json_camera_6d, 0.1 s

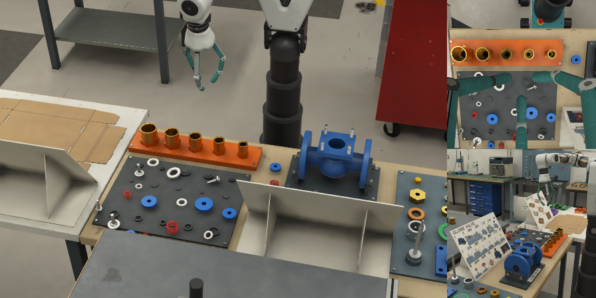R -55 -198 1981, 6 65 76, 72 50 -48, 34, tips 0 -22 199, 21 12 200, -20 12 200. Base. Camera 1445, -2 -76 -65
{"arm": {"position": [-0.055, -0.198, 1.981], "rotation": [0.691, -0.576, 0.436, 0.720, 0.499, -0.482], "gripper": 0.034, "thumb": [0.000, -0.022, 0.199], "index": [0.021, 0.012, 0.200], "middle": [-0.020, 0.012, 0.200]}, "base": [0.000, 0.000, 0.000]}

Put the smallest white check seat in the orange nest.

{"arm": {"position": [-0.061, -0.190, 1.984], "rotation": [0.685, -0.581, 0.440, 0.726, 0.495, -0.477], "gripper": 0.057, "thumb": [0.000, -0.034, 0.177], "index": [0.030, 0.017, 0.177], "middle": [-0.029, 0.017, 0.177]}, "base": [0.000, 0.000, 0.000]}
